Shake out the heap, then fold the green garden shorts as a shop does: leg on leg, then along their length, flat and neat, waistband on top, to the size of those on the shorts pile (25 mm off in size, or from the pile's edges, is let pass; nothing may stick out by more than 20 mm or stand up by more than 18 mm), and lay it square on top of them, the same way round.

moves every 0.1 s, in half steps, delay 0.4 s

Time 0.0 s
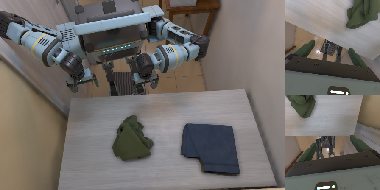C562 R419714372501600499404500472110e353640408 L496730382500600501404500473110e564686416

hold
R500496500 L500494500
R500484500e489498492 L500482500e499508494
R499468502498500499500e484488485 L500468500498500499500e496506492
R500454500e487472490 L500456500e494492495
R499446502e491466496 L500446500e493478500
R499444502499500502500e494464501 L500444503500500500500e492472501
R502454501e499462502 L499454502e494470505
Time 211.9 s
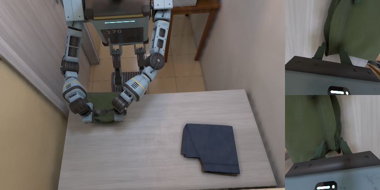C562 R417782355521598502505501400051e377740425 L451782357479598500495499600051e510720417

R500494497496500499500 L501494496496500499500
R498490499496500499500 L500490497496500499500
R500478503493500500500 L499478502491500498500
R500466507487500500500 L501468506487500500500
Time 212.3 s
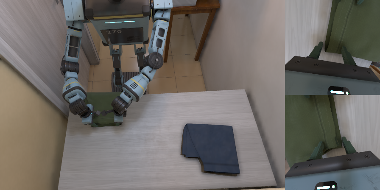C562 R417781352521598498505497400066e378739424 L451781353479598496495503600066e507718417

R500460510486500499500 L500460510487500500500e548496493
R500460510486500499500 L502460511487500500500
R498460509487500500500 L498458509486500499500
R500464507488500499500 L498464509488500499500
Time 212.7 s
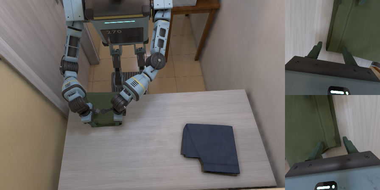C562 R417778352521598493505492400066e377740425 L450778353480598491495508600066e511718417

R501478506 L499476504493500500500
hold
R500500500500500500500 L500500500
hold
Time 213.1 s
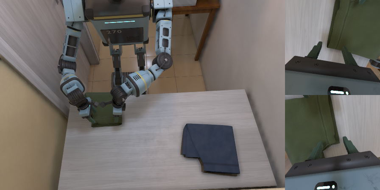C562 R417769354521596483505481402066e372741428 L450769356480596481495519598066e520718415

hold
Re518512503
R501500498e535522507
R501500498e541524509
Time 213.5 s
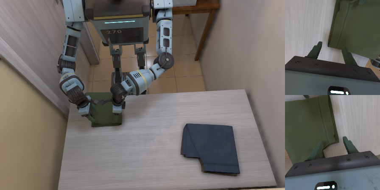C562 R417767354522596481505479402066e371742428 L451767356480596479495521598066e522717415

Re541522509
Re532516507
hold
hold
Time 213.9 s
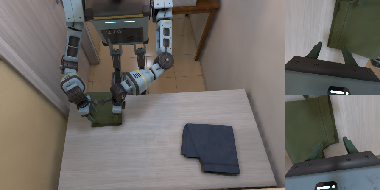C562 R417767354522596481505479402066e374744429 L451767356480596479495521598066e522717415

hold
B496500500
B486500500
B471500500
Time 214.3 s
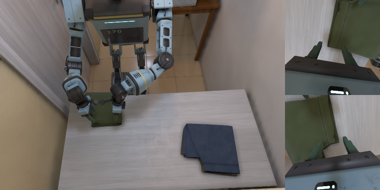C562 R417767354522596481505479402066e381747430 L451767356480596479495521598066e522717415

B457500499
B447500499
B444500499
B448500500
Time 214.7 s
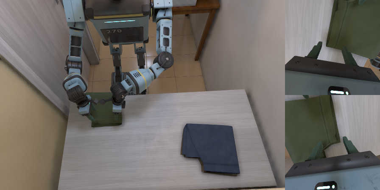C562 R417768357522596481505480402066e381747433 L450768359480596479495520598066e522717418

B457500500
B469500500
B485500500
hold
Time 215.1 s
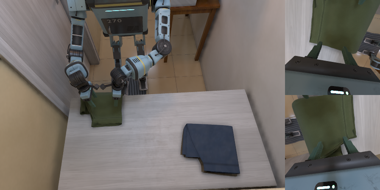C562 R415767381522596481505479402066e379747454 L449767383480596479495521598066e521717439

hold
hold
hold
hold
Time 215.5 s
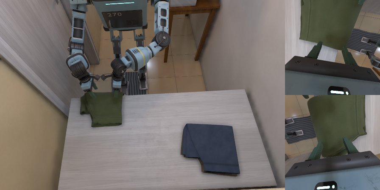C562 R415766393522596480505479402066e379747469 L448767395480596478495521598066e520717453

hold
hold
hold
hold
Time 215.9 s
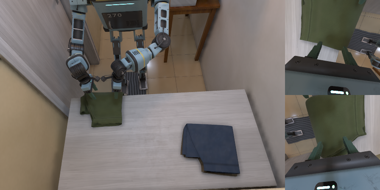C562 R415767392522596481505479402066e379747468 L448767394480596479495521598066e520717452

R487502518485500504505 L497500518486500495505
R473502535470498507509 L496502535470502490510
R468502546464498508500 L493502545464504488500
R469500544464498508505 L493498545466504489505
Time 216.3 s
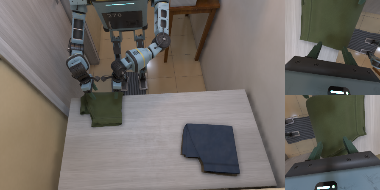C562 R415767392522596481505479402066e379747468 L448767394480596479495521598066e520717453

R469502541466496509500 L495502544467502487500
R470502540466496509505 L493502542467502487504
R470500543465498506500 L493500542466502489500
R473502542465498506500 L493502542466502489503
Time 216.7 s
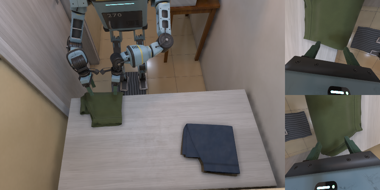C562 R409767399517590461507459409080e371754479 L447767401486590459499541591081e525720454

R483514532469498501500e477516590 L496514532469500494500
R493528520474500498505e494516584 L499528522473500499500e498520509
R499534514475502496500 L501534516476500502500
R501532516474500495500 L499532514476500502505
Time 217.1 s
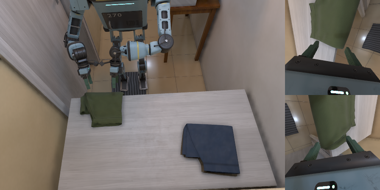C562 R403767408513578438512437423085e360759498 L446768410493578437505563578088e527723455

R500534517476500495500 L500536517476500502500
R498534516476500495505 L498534516476500502500
R498534516474500495500 L500534517476500502500
R498532516475500496500 L500530517476500502500
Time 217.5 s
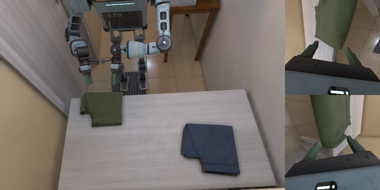C562 R401773413514563424512422438090e357762516 L446773415493563423505578563093e526727457

R502518511 L500518510484500501500
R502504504496500499500 L500506503496500499503
hold
hold
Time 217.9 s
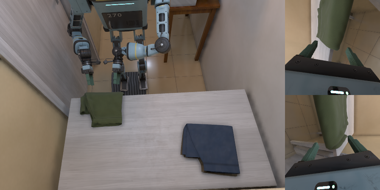C562 R401781417516547413509412454095e359763532 L446781419492548412504588547093e525734461

hold
hold
R500516487494500498503 L500516487494500501500
R501532476490500497505 L500532477489500502504
